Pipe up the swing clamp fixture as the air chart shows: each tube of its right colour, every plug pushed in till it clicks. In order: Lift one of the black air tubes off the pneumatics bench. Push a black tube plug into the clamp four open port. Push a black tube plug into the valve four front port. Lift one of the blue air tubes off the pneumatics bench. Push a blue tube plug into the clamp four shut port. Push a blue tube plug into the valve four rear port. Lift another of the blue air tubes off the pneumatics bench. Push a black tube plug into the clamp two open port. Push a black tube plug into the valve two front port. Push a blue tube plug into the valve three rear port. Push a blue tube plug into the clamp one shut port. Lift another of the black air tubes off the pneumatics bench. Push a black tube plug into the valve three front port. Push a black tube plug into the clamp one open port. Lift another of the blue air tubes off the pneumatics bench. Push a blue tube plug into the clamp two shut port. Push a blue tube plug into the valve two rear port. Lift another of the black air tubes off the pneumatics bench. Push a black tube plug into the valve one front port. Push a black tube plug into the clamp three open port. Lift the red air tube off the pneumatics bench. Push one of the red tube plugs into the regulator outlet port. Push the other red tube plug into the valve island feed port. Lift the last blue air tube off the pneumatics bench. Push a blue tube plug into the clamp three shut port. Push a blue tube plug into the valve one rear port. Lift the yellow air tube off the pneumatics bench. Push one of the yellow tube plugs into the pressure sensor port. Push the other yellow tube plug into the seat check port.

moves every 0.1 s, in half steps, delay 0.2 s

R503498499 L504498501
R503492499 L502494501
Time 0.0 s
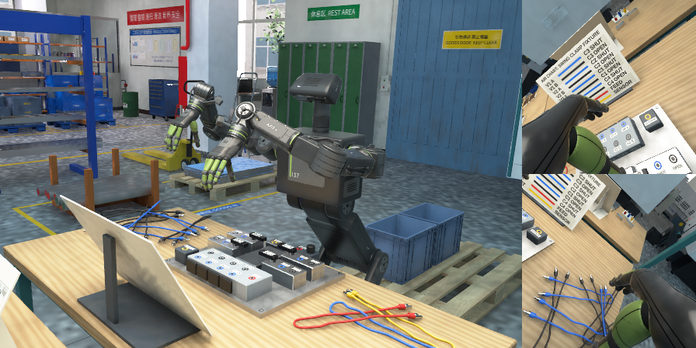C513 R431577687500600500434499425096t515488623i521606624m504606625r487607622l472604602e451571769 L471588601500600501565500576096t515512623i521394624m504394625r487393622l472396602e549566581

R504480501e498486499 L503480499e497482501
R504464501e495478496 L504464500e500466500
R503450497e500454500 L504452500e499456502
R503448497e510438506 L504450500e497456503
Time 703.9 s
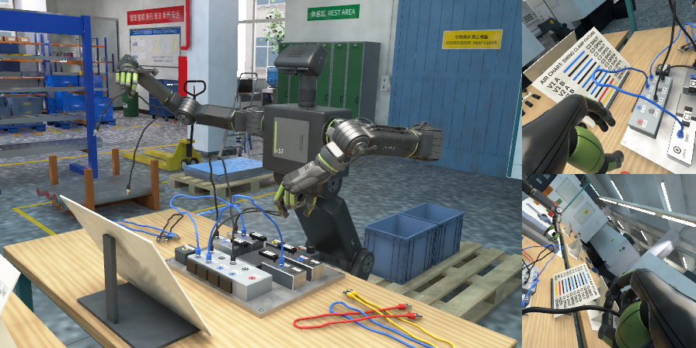C513 R384532676506582443529444422000t518535607i522552609m506545563r490543556l478542551e426551741 L523586527498597524600500507037t515479624i523427625m506427625r490459565l479461559e608549560

hold
hold
hold
hold
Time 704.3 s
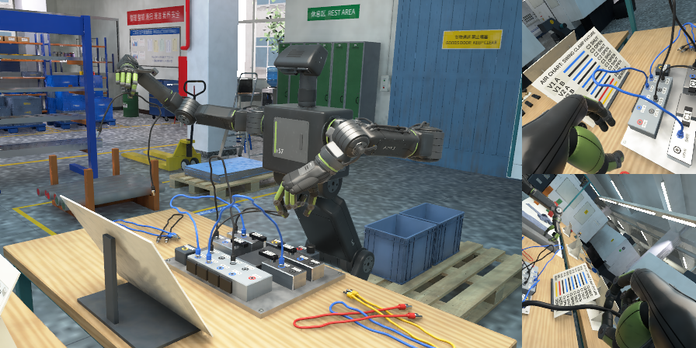C513 R384532676506582443529444422000t518535607i522552609m506545563r490543556l478542551e426551741 L523586527498597524600500507037t515479624i523427625m506427625r490459565l479461559e608549560

hold
hold
hold
hold
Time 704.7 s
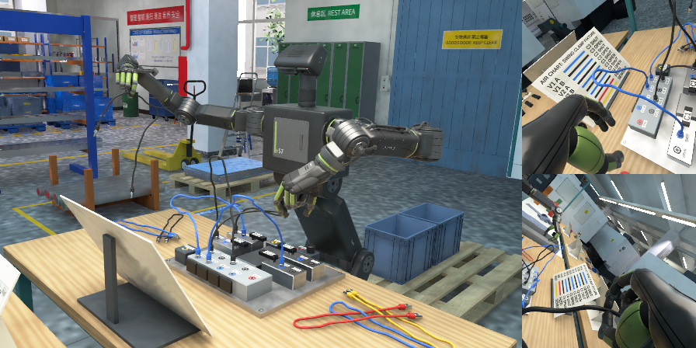C513 R384532676506582443529444422000t518535607i522552609m506545563r490543556l478542551e426551741 L523586527498597524600500507037t515479624i523427625m506427625r490459565l479461559e608549560

hold
hold
hold
hold
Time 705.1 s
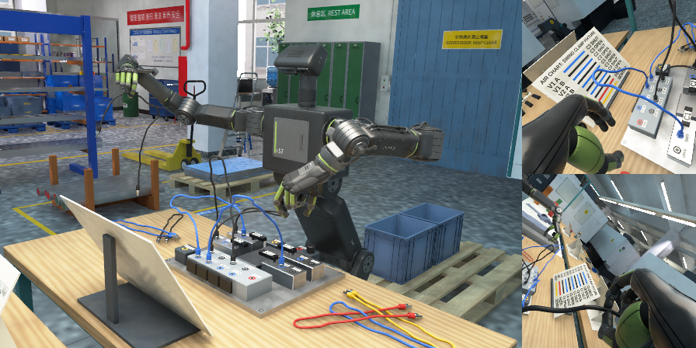C513 R384532676506582443529444422000t518535607i522552609m506545563r490543556l478542551e426551741 L523586527498597524600500507037t515479624i523427625m506427625r490459565l479461559e608549560

hold
hold
hold
hold
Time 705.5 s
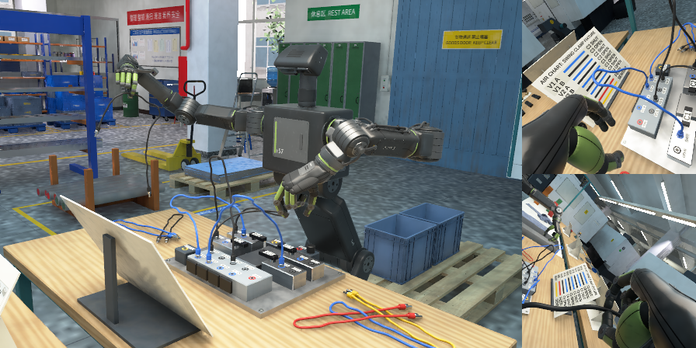C513 R384532676506582443529444422000t518535607i522552609m506545563r490543556l478542551e426551741 L523586527498597524600500507037t515479624i523427625m506427625r490459565l479461559e608549560

hold
hold
hold
hold
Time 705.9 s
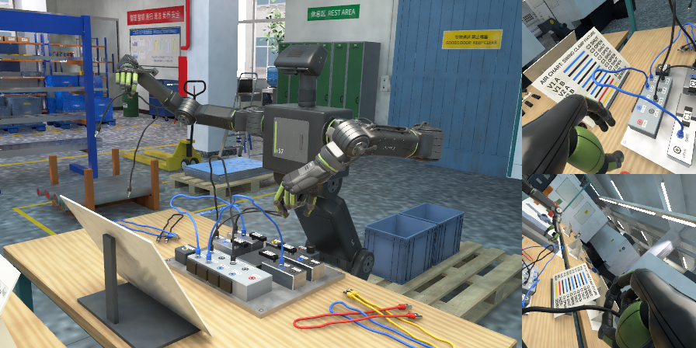C513 R384532676506582443529444422000t518535607i522552609m506545563r490543556l478542551e426551741 L523586527498597524600500507037t515479624i523427625m506427625r490459565l479461559e608549560

hold
hold
hold
hold
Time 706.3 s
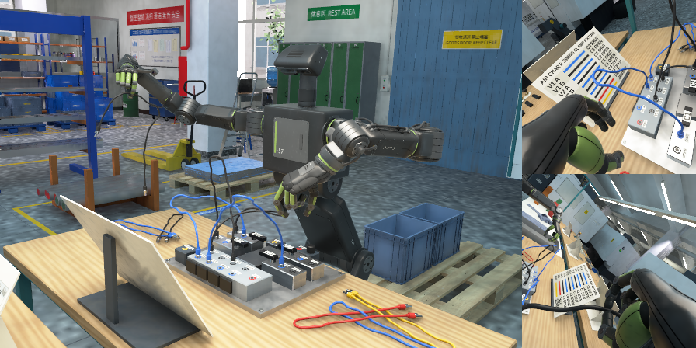C513 R384532676506582443529444422000t518535607i522552609m506545563r490543556l478542551e426551741 L523586527498597524600500507037t515479624i523427625m506427625r490459565l479461559e608549560

hold
hold
hold
hold
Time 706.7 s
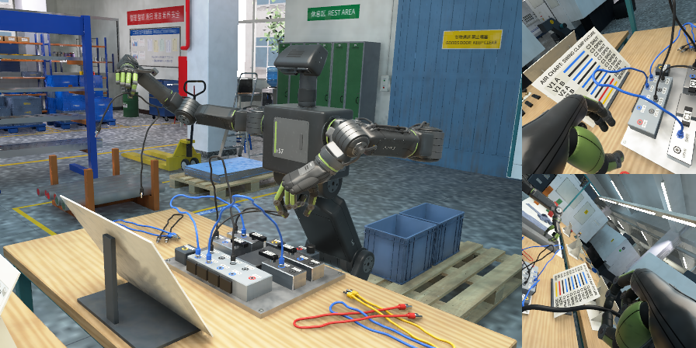C513 R384532676506582443529444422000t518535607i522552609m506545563r490543556l478542551e426551741 L523586527498597524600500507037t515479624i523427625m506427625r490459565l479461559e608549560

hold
hold
hold
hold
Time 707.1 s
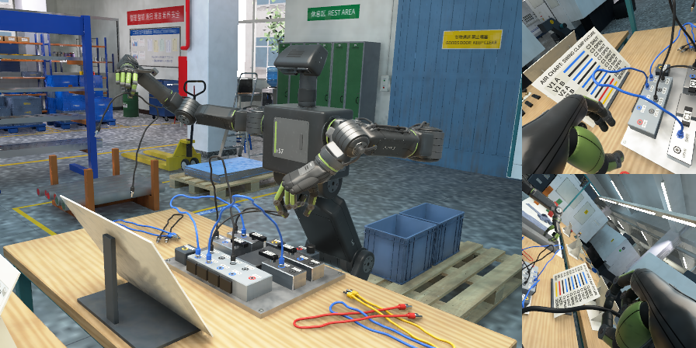C513 R384532676506582443529444422000t518535607i522552609m506545563r490543556l478542551e426551741 L523586527498597524600500507037t515479624i523427625m506427625r490459565l479461559e608549560

hold
hold
hold
hold
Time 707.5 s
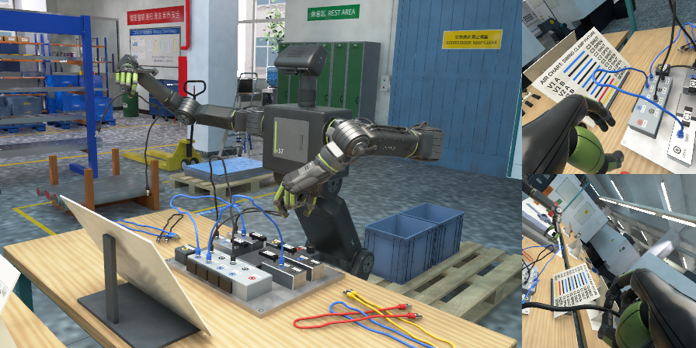C513 R384532676506582443529444422000t518535607i522552609m506545563r490543556l478542551e426551741 L523586527498597524600500507037t515479624i523427625m506427625r490459565l479461559e608549560

hold
hold
hold
hold
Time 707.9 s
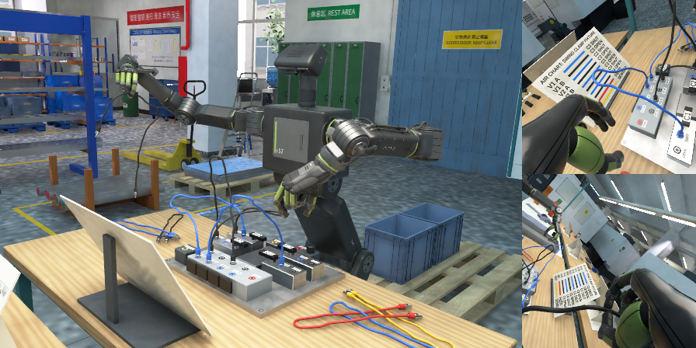C513 R384532676506582443529444422000t518535607i522552609m506545563r490543556l478542551e426551741 L523586527498597524600500507037t515479624i523427625m506427625r490459565l479461559e608549560

hold
hold
hold
hold
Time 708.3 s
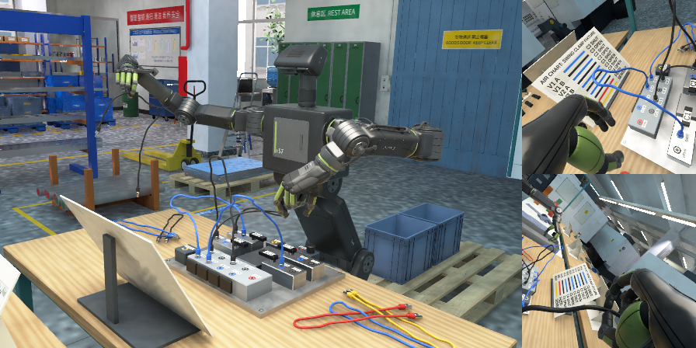C513 R384532676506582443529444422000t518535607i522552609m506545563r490543556l478542551e426551741 L523586527498597524600500507037t515479624i523427625m506427625r490459565l479461559e608549560

hold
hold
hold
hold
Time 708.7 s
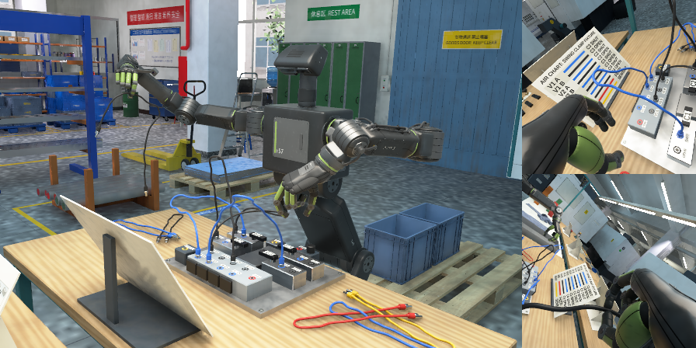C513 R384532676506582443529444422000t518535607i522552609m506545563r490543556l478542551e426551741 L523586527498597524600500507037t515479624i523427625m506427625r490459565l479461559e608549560

hold
hold
hold
hold
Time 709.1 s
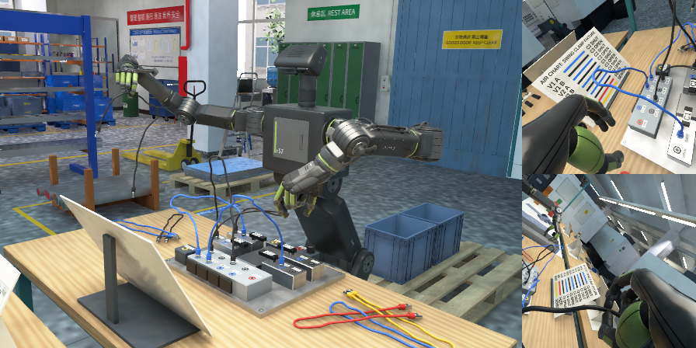C513 R384532676506582443529444422000t518535607i522552609m506545563r490543556l478542551e426551741 L523586527498597524600500507037t515479624i523427625m506427625r490459565l479461559e608549560

hold
hold
hold
hold
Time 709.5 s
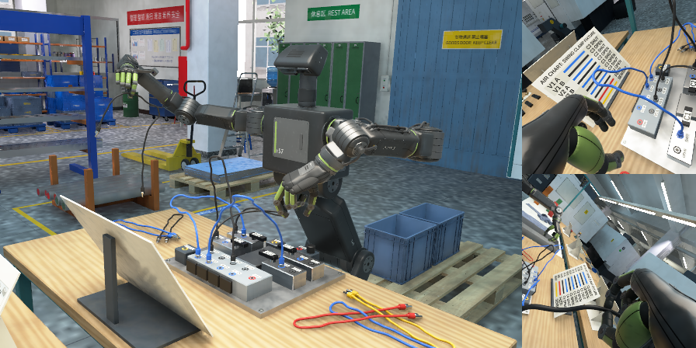C513 R384532676506582443529444422000t518535607i522552609m506545563r490543556l478542551e426551741 L523586527498597524600500507037t515479624i523427625m506427625r490459565l479461559e608549560

hold
hold
hold
hold
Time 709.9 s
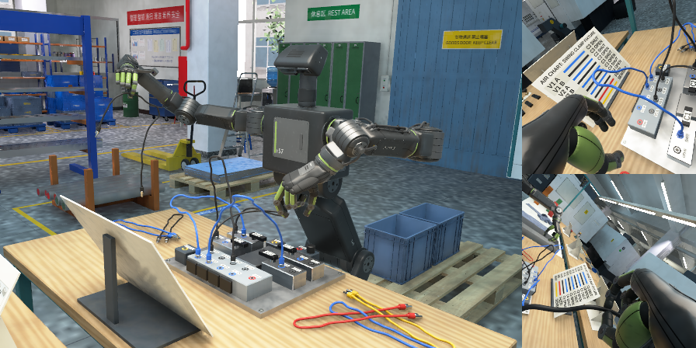C513 R384532676506582443529444422000t518535607i522552609m506545563r490543556l478542551e426551741 L523586527498597524600500507037t515479624i523427625m506427625r490459565l479461559e608549560

hold
hold
hold
hold
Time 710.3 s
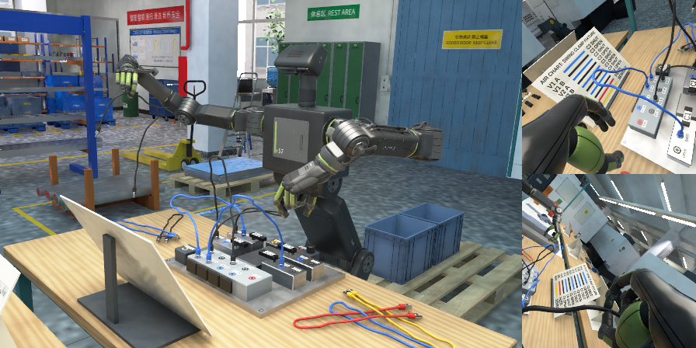C513 R384532676506582443529444422000t518535607i522552609m506545563r490543556l478542551e426551741 L523586527498597524600500507037t515479624i523427625m506427625r490459565l479461559e608549560

hold
hold
hold
hold
